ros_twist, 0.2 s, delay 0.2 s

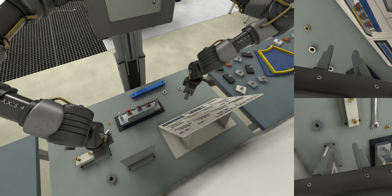R 506 -283 167, 0 0 -100, -100 -8 0, 42. L 370 200 112, 0 0 -100, 62 -78 0, 42. Base. Camera 675 -163 741, -50 19 -85, 37 93 -1

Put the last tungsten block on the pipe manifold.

right_twist: {linear: {x: 0.167, y: -0.068, z: -0.134}, angular: {x: -0.02, y: 0.01, z: -1.44}}
right_gripper: {position: 0.042}
left_twist: {linear: {x: 0.000, y: 0.000, z: 0.000}, angular: {x: 0.00, y: 0.00, z: 0.00}}
left_gripper: {position: 0.042}
cmd_vel: {linear: {x: 0.000, y: 0.000}, angular: {z: 0.00}}
